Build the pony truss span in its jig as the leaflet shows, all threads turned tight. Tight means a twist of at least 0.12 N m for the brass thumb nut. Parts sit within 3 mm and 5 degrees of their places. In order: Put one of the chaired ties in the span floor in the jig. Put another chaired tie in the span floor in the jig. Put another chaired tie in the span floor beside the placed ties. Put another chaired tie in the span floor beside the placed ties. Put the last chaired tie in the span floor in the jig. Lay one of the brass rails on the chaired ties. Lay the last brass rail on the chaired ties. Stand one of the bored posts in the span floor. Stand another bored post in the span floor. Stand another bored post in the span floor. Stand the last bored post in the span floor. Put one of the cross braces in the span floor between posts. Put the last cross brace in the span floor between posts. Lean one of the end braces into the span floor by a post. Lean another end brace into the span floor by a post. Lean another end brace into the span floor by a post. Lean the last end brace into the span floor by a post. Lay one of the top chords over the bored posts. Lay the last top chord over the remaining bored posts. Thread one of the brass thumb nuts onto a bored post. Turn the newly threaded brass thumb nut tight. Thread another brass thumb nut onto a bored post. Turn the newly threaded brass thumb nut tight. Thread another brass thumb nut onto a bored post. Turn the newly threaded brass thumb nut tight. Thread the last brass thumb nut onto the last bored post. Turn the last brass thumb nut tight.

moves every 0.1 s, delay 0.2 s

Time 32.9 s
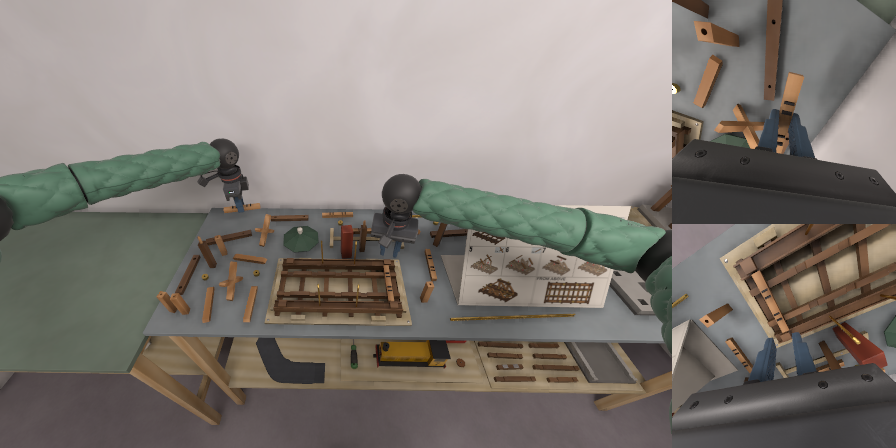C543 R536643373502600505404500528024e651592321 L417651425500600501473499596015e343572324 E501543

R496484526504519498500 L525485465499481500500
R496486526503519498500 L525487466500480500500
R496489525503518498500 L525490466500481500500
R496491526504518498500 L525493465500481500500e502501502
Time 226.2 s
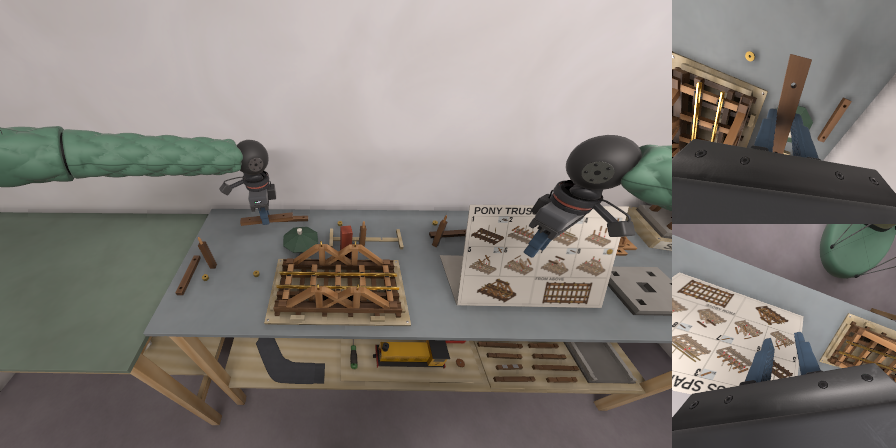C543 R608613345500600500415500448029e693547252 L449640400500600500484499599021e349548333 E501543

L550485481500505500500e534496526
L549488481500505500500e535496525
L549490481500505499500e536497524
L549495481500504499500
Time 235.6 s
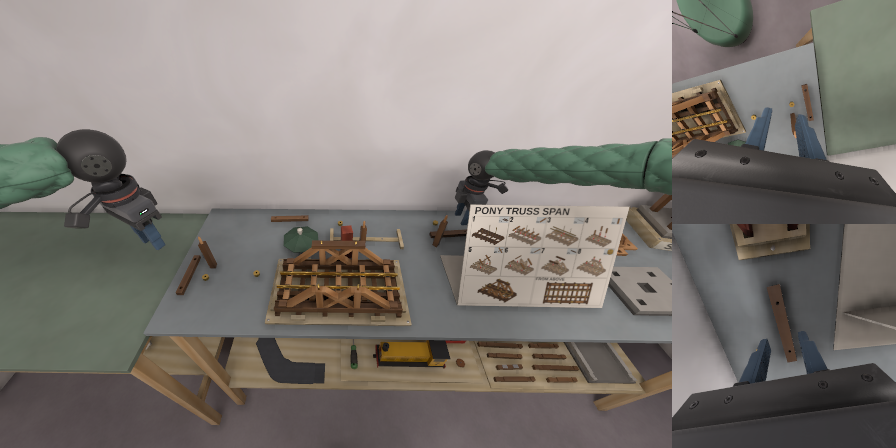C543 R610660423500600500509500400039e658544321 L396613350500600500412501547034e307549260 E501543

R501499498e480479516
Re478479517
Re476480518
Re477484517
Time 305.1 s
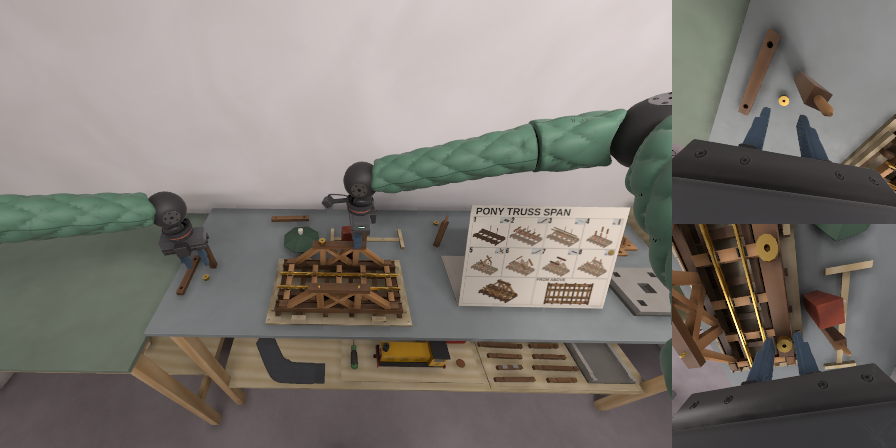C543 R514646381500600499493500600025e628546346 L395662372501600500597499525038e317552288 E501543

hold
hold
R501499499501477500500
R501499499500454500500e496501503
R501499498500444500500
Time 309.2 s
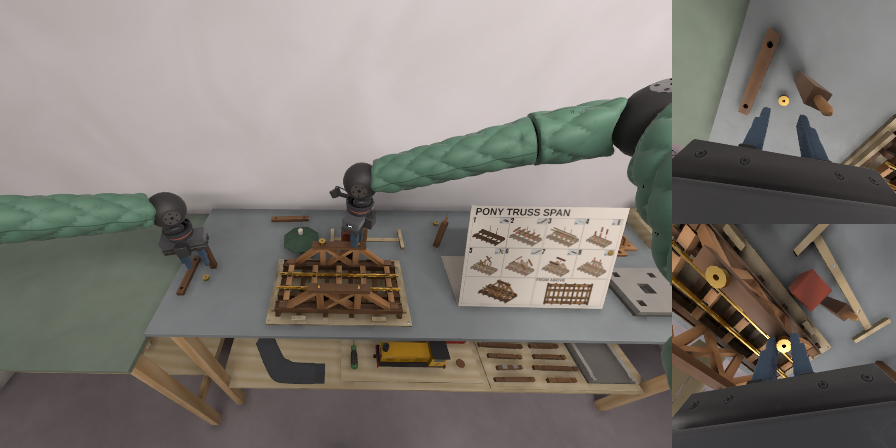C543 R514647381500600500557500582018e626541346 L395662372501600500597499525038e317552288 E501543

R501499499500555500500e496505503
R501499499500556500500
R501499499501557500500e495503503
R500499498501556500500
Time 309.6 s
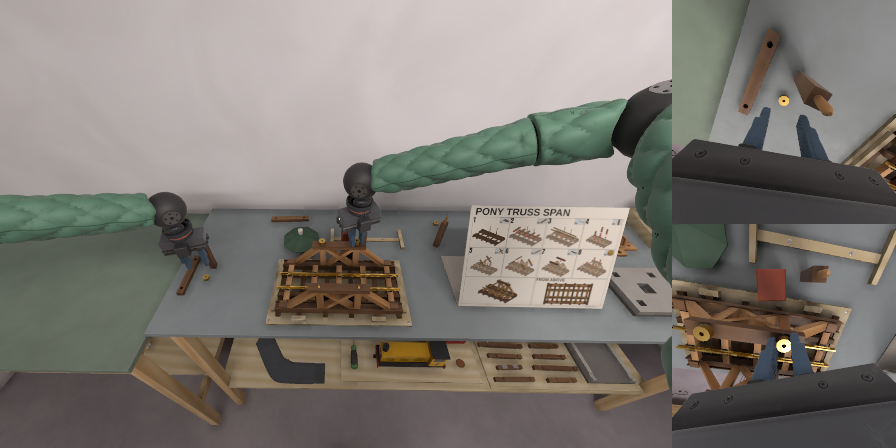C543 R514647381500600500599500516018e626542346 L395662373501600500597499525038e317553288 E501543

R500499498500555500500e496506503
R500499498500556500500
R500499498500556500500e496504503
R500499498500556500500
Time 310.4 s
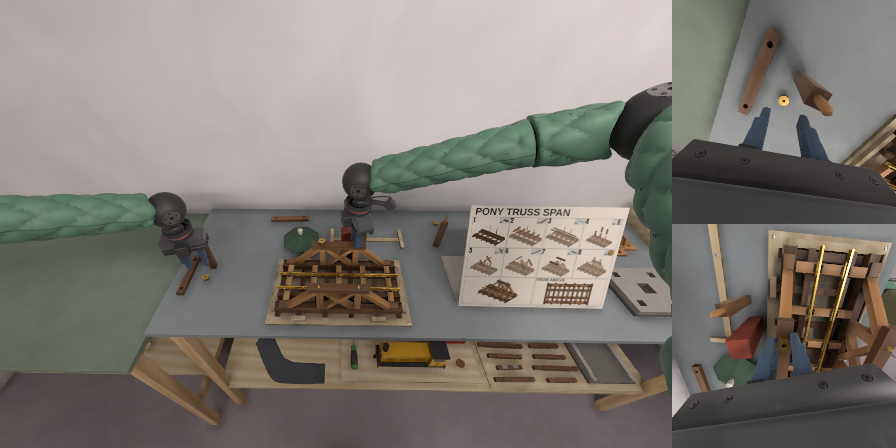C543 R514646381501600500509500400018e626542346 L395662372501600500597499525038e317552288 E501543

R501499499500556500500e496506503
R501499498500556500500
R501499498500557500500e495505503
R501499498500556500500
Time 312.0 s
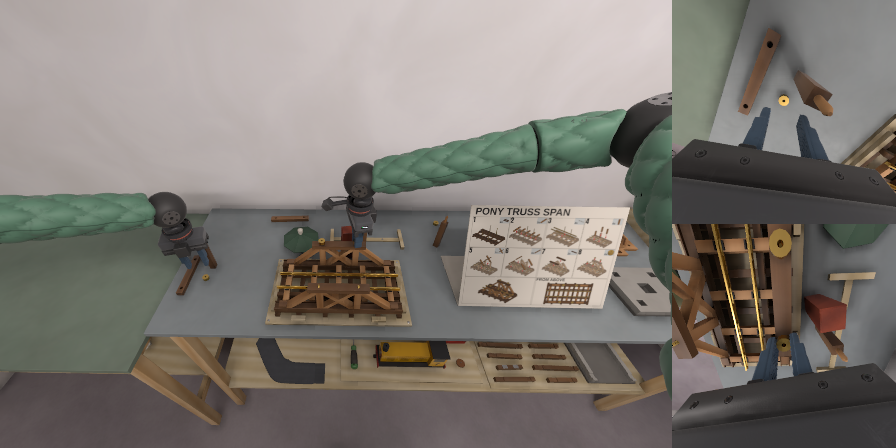C543 R514646381500600500491500600025e627545346 L395662372501600500597499525038e317552288 E501543

R501499500500500501500
hold
R502499499
hold
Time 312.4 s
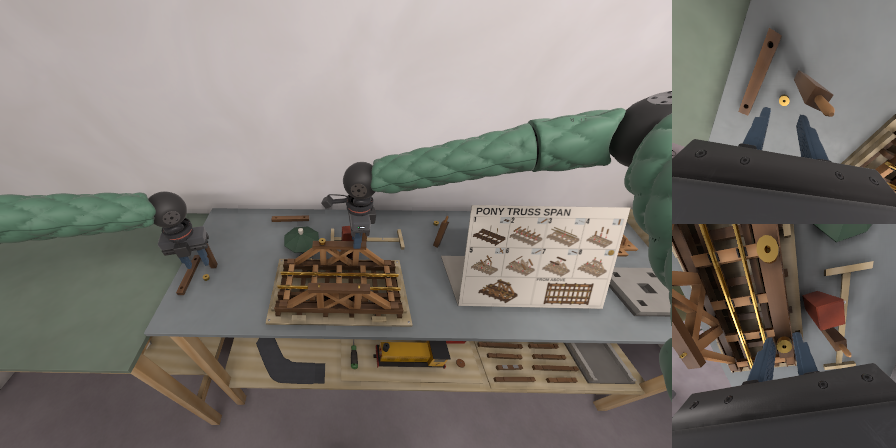C543 R514646381500600499493501600026e628545346 L395662373501600500597499525038e317552288 E501543

hold
R501498499501477500500
R501498499501455500500e495502503
R501499498500445500500
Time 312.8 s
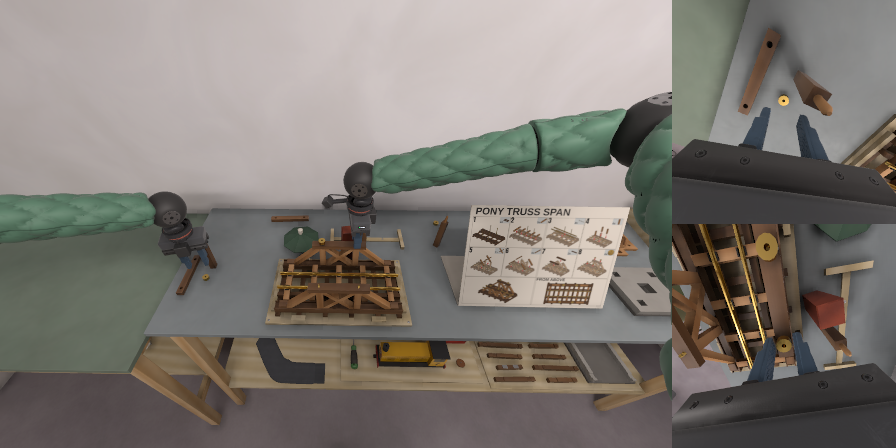C543 R514646381500600500481500598026e628545346 L395662372501600500597499525038e317552288 E501543

R501499498500444500500e492501504
R501500499500443500500
R501498499500444500500e495501503
R501498499500444500500
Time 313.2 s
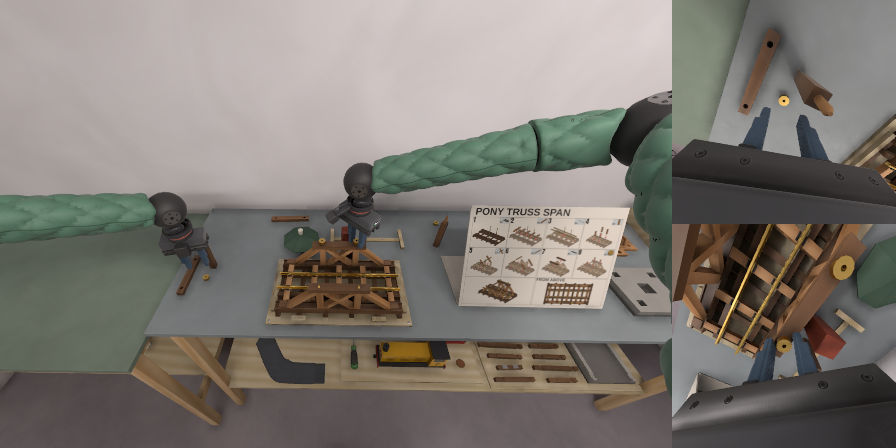C543 R514646381500600500416500554026e627544346 L395662372501600500597499525038e317552288 E501543

R501498499500444500500e493500504
R501499499500445500500
R501498499500444500500e495500503
R501500498500444500500
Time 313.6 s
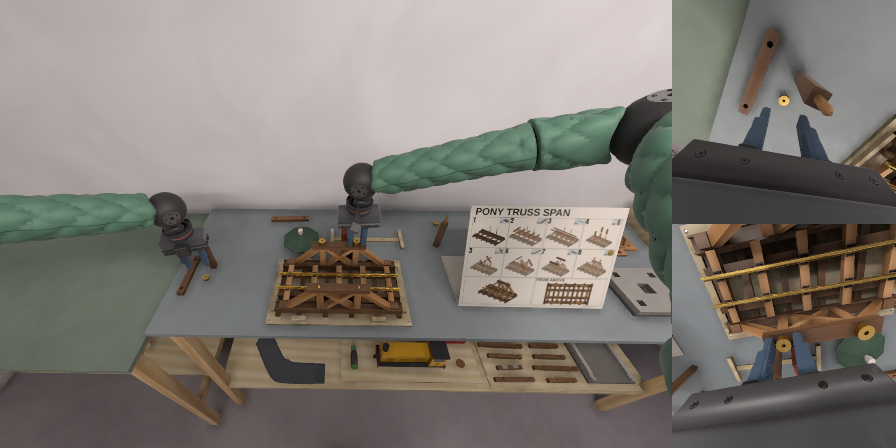C543 R514647381500600500403500475026e627544346 L395662373501600500597499525038e317553288 E501543

R501498499500444500500e495501503
R501499499500443500500
R501498499500444500500e495500503
R501499498500445500500
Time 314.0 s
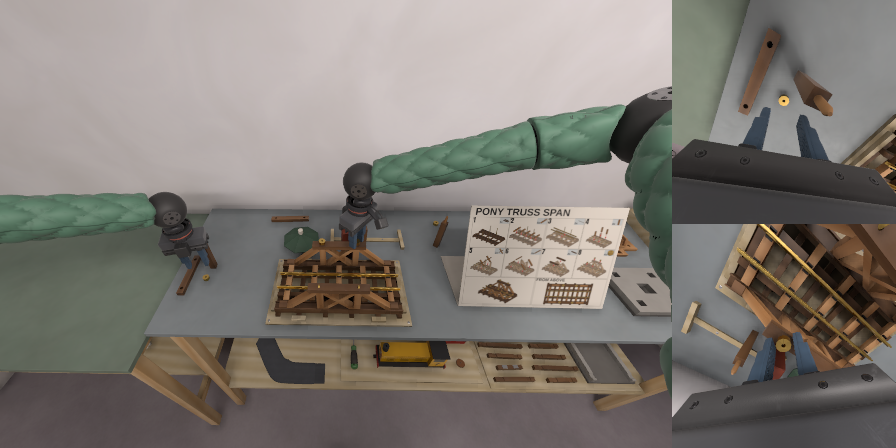C543 R514647381500600500452500412026e626544346 L395662373501600500597499525038e317552288 E501543

R501498499500445500500e495501503
R501499499500444500500
R501499499500443500500e495500503
R501500498500444500500
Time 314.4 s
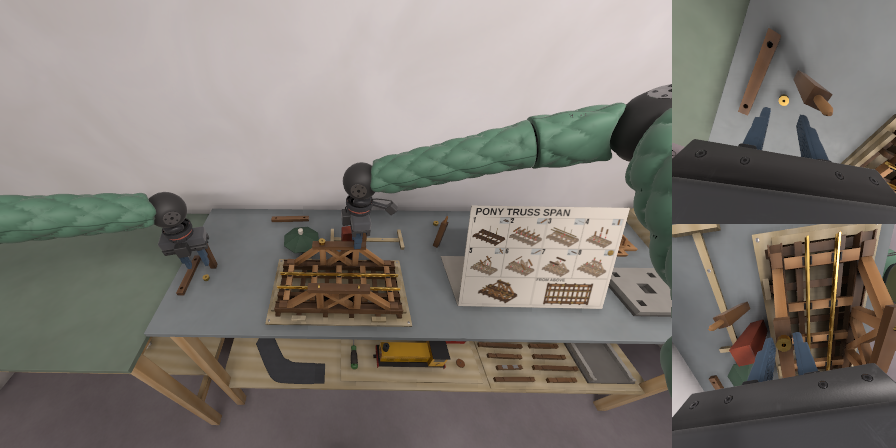C543 R514647381500600500531500405026e626543346 L395662373501600500597499525038e317552288 E501543

R501499499501444500500e494499503
R501498499500444500500
R501498499500444500500e495501503
R501498499500443500500
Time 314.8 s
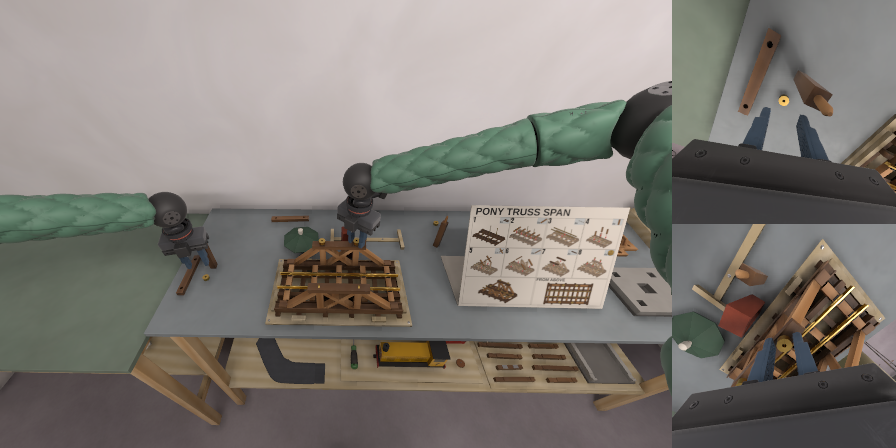C543 R514647381501600500590500457026e626541346 L395662372501600500597499525038e317552288 E501543

R501499499500443500500e495501503
R501499499500443500500
R500498499500444501500e497502502
R501498498500444501500
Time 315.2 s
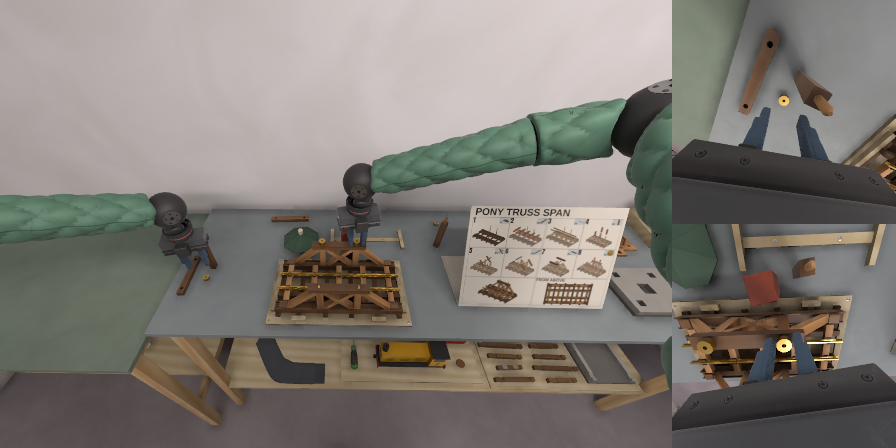C543 R514647381501600500593499538026e625541346 L395662372501600500597499525038e317552288 E501543

R501498498500447500500e495503503
R501499498500467500500
R501499499500488500500
R501499499500498500500
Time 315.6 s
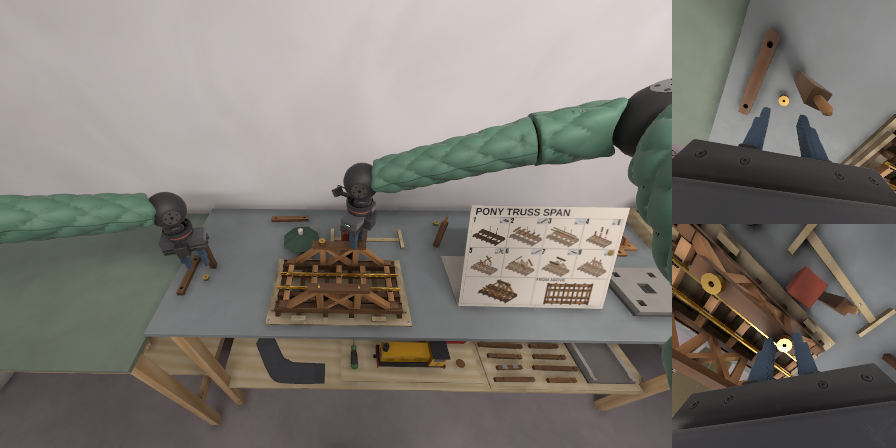C543 R514647381500600500547500588026e626541346 L395662373501600500597499525038e317552288 E501543

R501499499500500500474
hold
hold
hold
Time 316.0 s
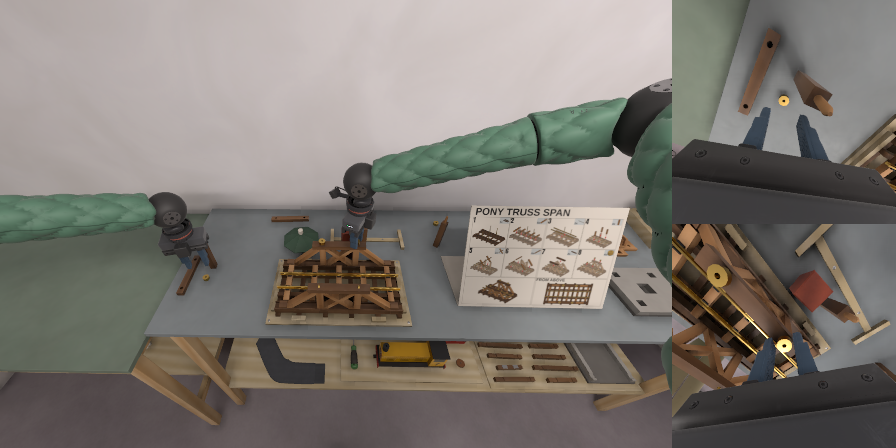C543 R514647381500600500546500589022e626541346 L395662372501600500597499525038e317552288 E501543

R501499499500504500500
R501499499500523500500
R501498499500543500500e495503503
R501498499501553500500
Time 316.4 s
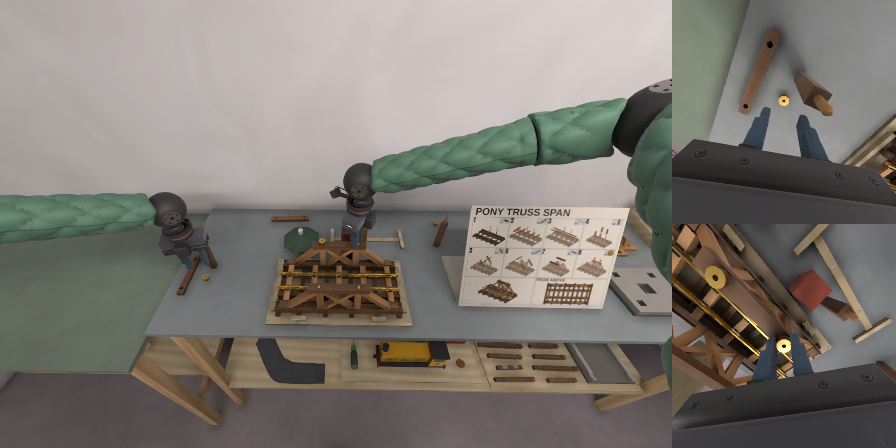C543 R514647381500600500558500582018e626541346 L395662372501600500597499525038e317552288 E501543

R501498499501556500500e495504503
R501498499500557500500
R501498498500557500500e495503503
R501498498501556500500
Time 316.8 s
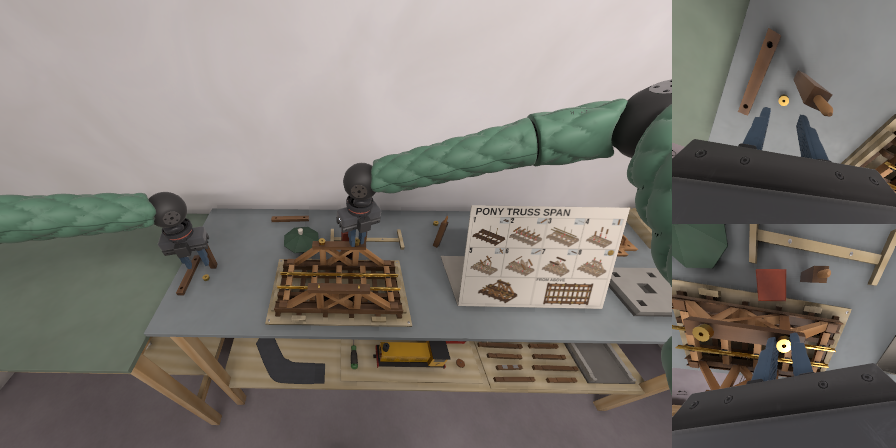C543 R514647381500600500599500516018e626542346 L395662372501600500597499525038e317552288 E501543

R500498498501556500500e496505503
R500498499500557500500e496504503
R500499499500556500500
R500499498500556500500e496506503
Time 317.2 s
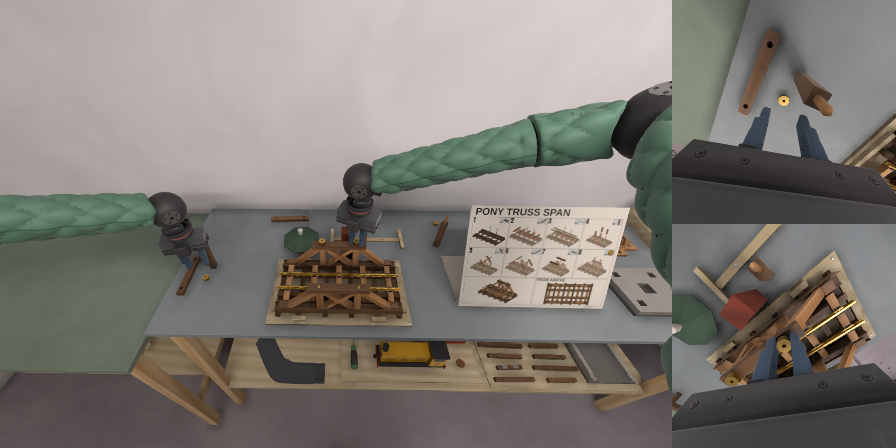C543 R514647381501600500579500439018e625542346 L395662372501600500597499525038e317552288 E501543

R500498498500555501500
R501498499500556501500e497505502
R501499499500557500500
R501499499500556500500e495504503
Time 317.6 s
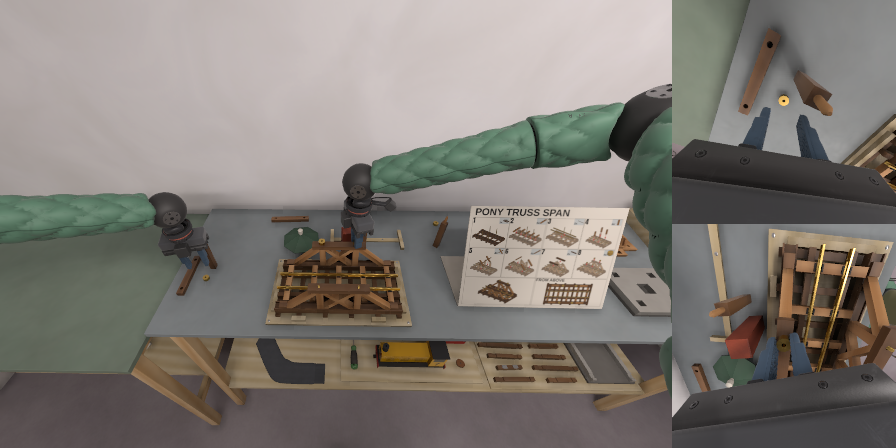C543 R514647381500600500509500400018e626543346 L395662372501600500597499525038e317552288 E501543

R501499498500556500500
R501499498500556500500
R501499498500556500500e498507502
R501499498500556500500
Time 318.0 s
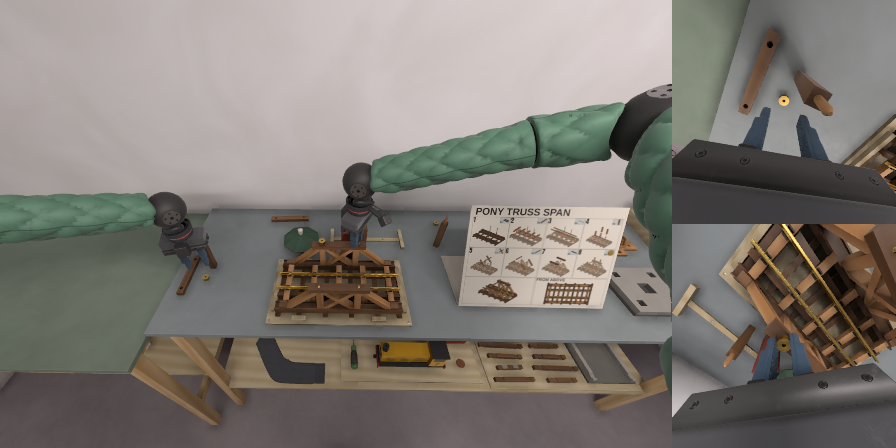C543 R514647381501600499434500425018e626544346 L395662372501600500597499525038e317552288 E501543

R501499498500555500500e495505503
R501499498501557500500
R501499498501557500500e497505502
R501499498500556500500
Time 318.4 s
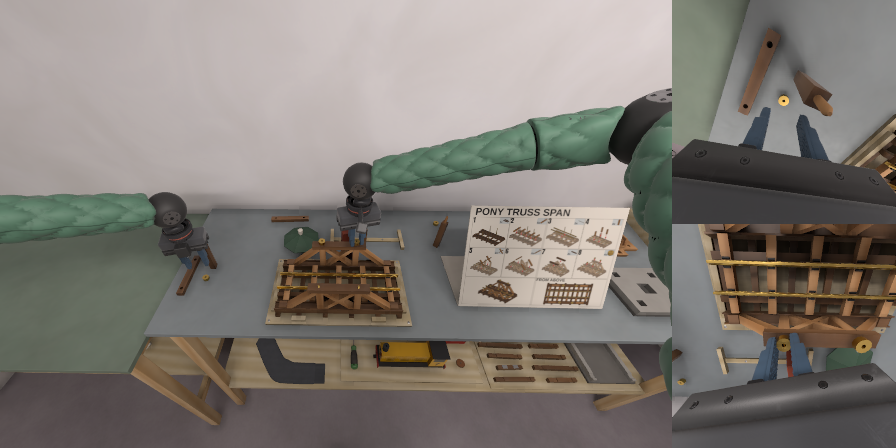C543 R514647381500600500400500498018e627544346 L395662372501600500597499525038e317552288 E501543

R500499498500556500500e496507503
R500499498500556500500e496505503
R500499498500557500500
R500499498500557500500e497506502
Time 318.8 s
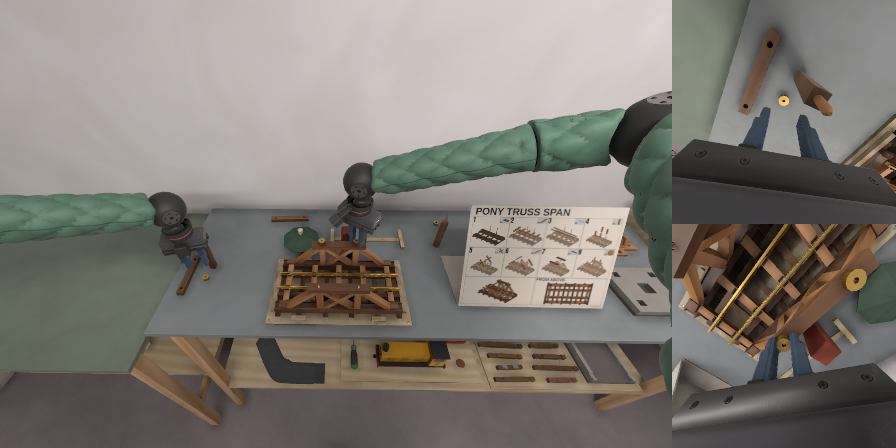C543 R514647381500600500429500571018e627546346 L395662372501600500597499525038e317553288 E501543

R500498498500553501510
R500498498500534500508
hold
hold
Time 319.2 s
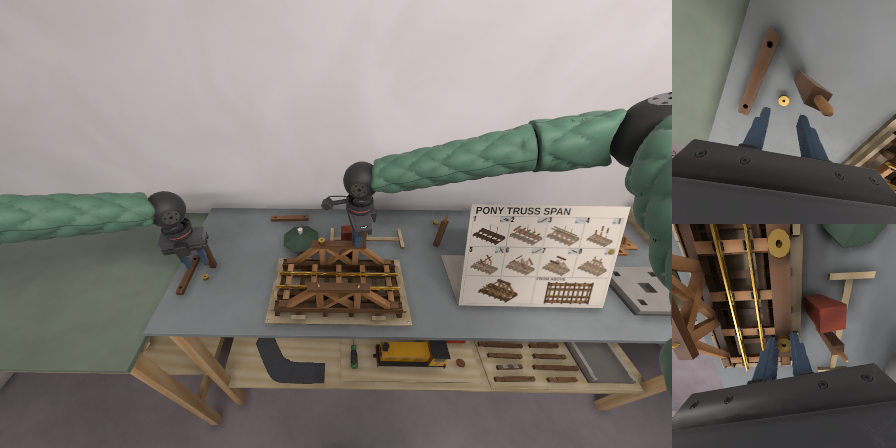C543 R514646381500600500492500600021e627546346 L395661372501600500597499525038e317552287 E501543

hold
hold
hold
hold
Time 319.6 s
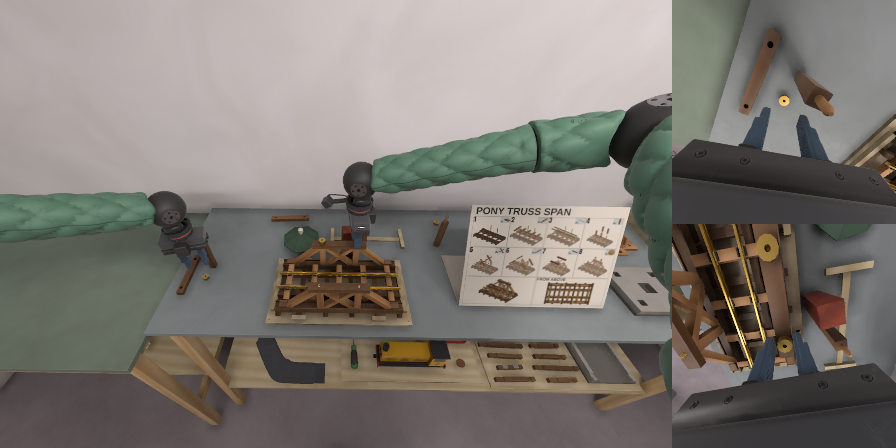C543 R514646381500600500493501600026e628546346 L395661373501600500597499525038e317552288 E501543

hold
R501499499500477501500e495500503
R501499499500454501500
R501498499501444500500e495500503
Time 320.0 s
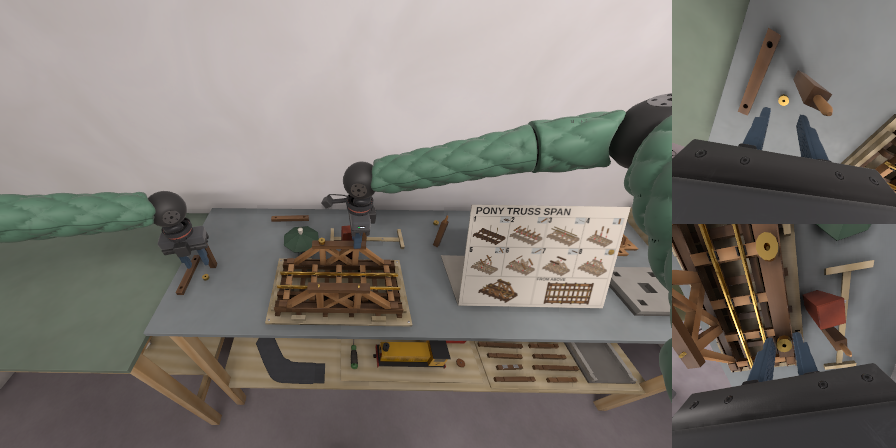C543 R514647381500600499482501598026e627546346 L395662372501600500597499525038e317552288 E501543

R501500498500444500500
R501498499500444500500e495500503
R501498499500444500500
R501498499500444500500e495500503
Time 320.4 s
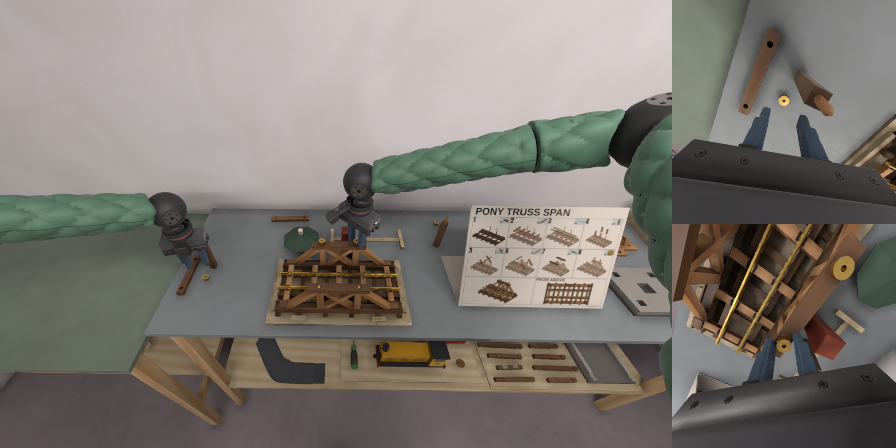C543 R514647381500600499416500554026e627545346 L395662373501600500597499525038e317552288 E501543

R501499499500444500500
R501499499500444500500e495500503
R501499499500443500500
R501498499500443500500e495500503
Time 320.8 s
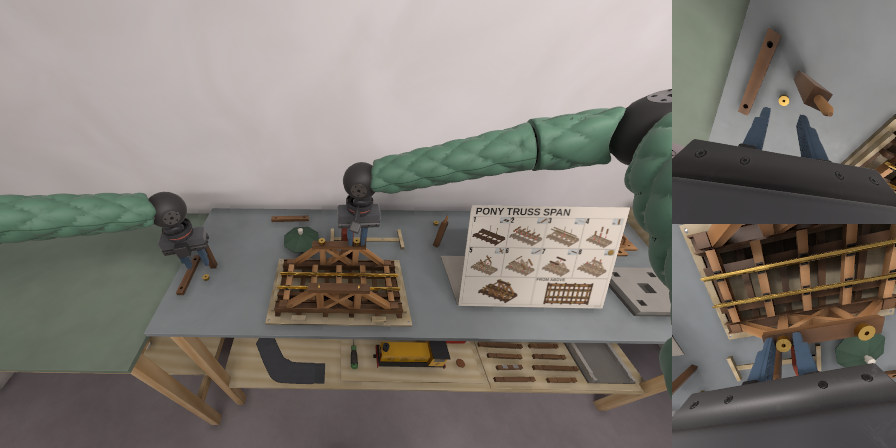C543 R514647381500600499403500474026e627544346 L395662373501600500597499525038e317552288 E501543

R501499499500444500500
R501498499500444500500e495499503
R501499498500443500500
R501498499500443500500e495499503
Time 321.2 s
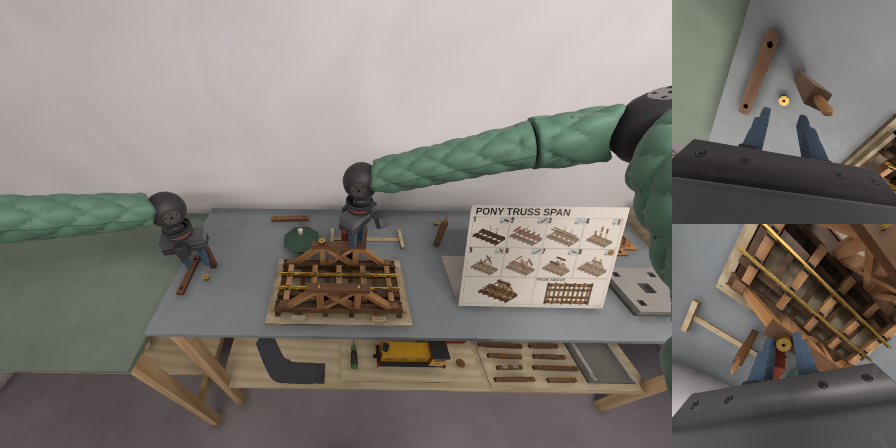C543 R514647381500600500453500412026e626543346 L395662372501600500597499525038e317552288 E501543

R501500498500444500500
R501499499500443500500e495500503
R501499499500443500500
R501498499500444500500e495502503
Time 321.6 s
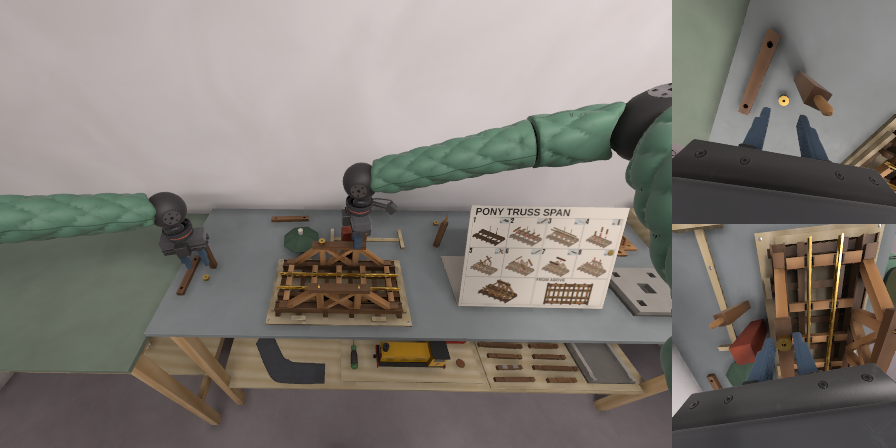C543 R514647381500600500533500406026e626542346 L395662372501600500597499525038e317552288 E501543

R501499499500444500500
R501499499500443500500e495501503
R501499499500442500500
R501498499500444500500e495501503
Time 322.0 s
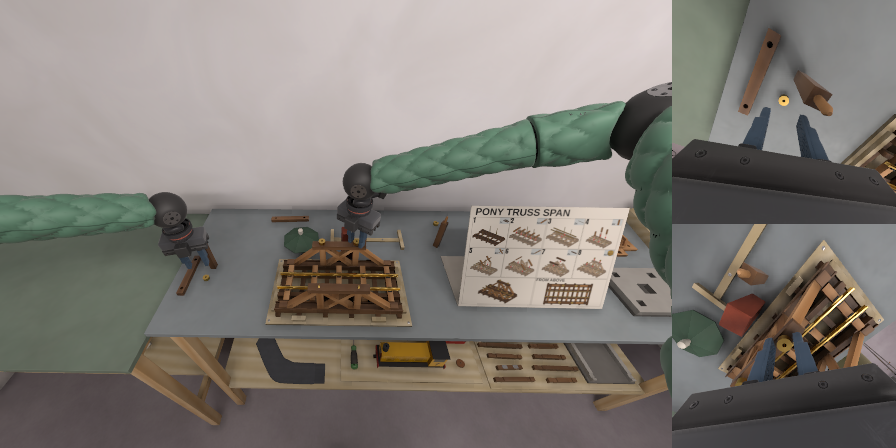C543 R514647381501600500592499460026e626542346 L395662372501600500597499525038e317552288 E501543

R501498498500443500500
R501498498500444501500e497502502
R501499499500447501500
R501498499500466500500
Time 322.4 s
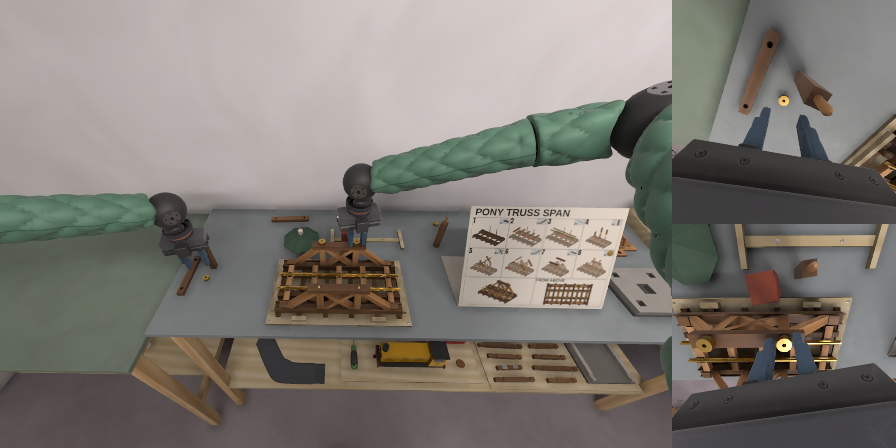C543 R514647381500600500591500540026e626542346 L395663372501600500597499525038e317553288 E501543

R501499499500487500500
hold
R501499499500500500474
hold
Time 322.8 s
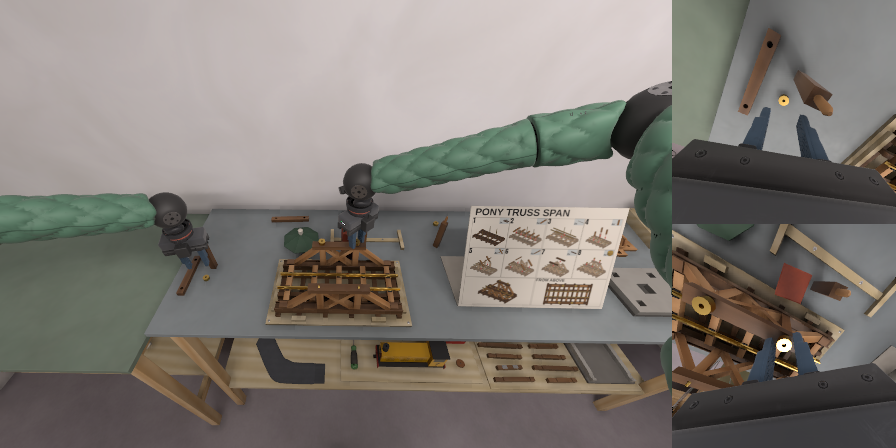C543 R514647381500600500575500566026e626542346 L395662372501600500597499525038e317553288 E501543

hold
hold
R501499499501504500500
R501499499501522500500e495502503
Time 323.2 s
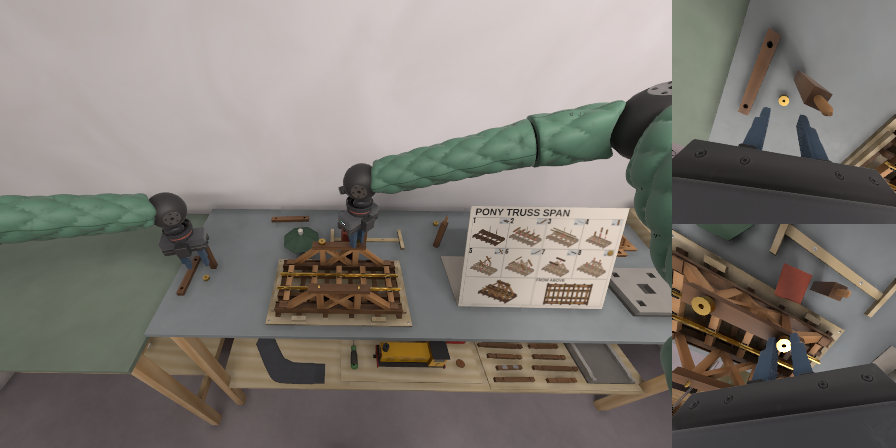C543 R514647381500600500575500566018e626542346 L395662372501600500597499525038e317553288 E501543

R501499499500542500500e495502503
R501499499500553500500
R501499499500555500500e495504503
R501499499501555500500
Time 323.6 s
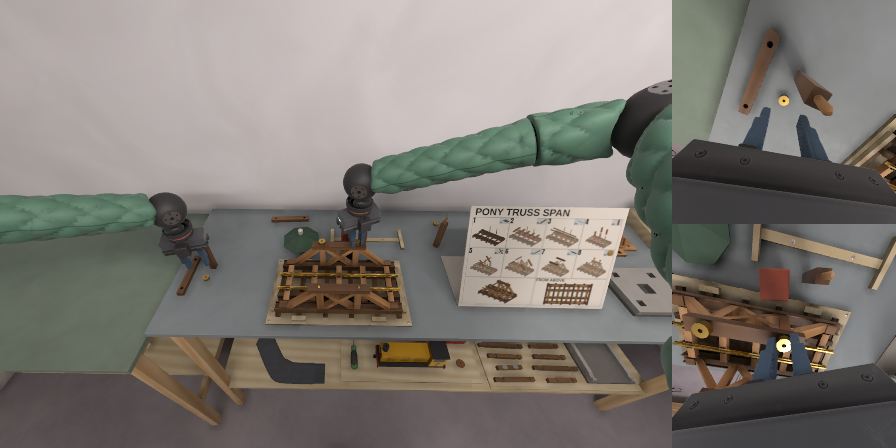C543 R514647381500600500598500521018e626542346 L395662373501600500597499525038e317552288 E501543

R501499498501555500500e495504503
R501499498500555500500
R501499498500555501500e495506503
R501499499500554500500
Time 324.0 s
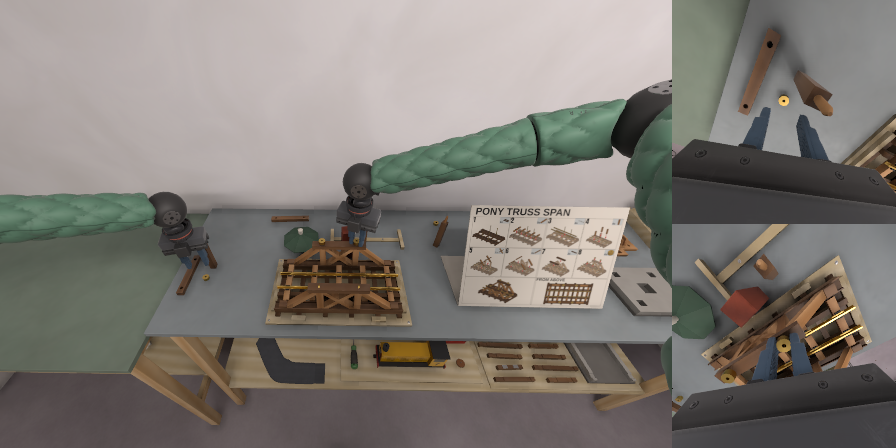C543 R514647381501600500583500445018e626542346 L395662373501600500597499525038e317552288 E501543

R501499499500555500500e496506503
R501499499500555500500
R501499499500555500500e495504503
R501499499500555500500
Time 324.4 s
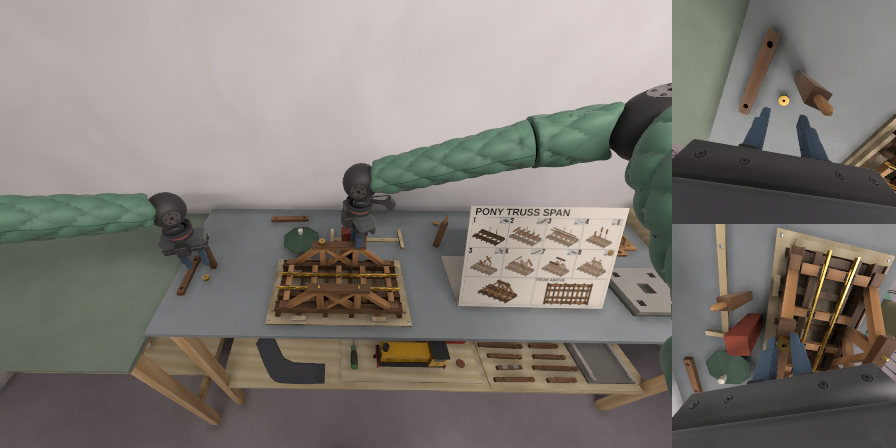C543 R514647381501600500520500402018e626543346 L395662373501600500597499525038e317552288 E501543

R501499499501555500500
R501499499501554500500e498506502
R501499499500555500500
R501499499500554500500e495503503
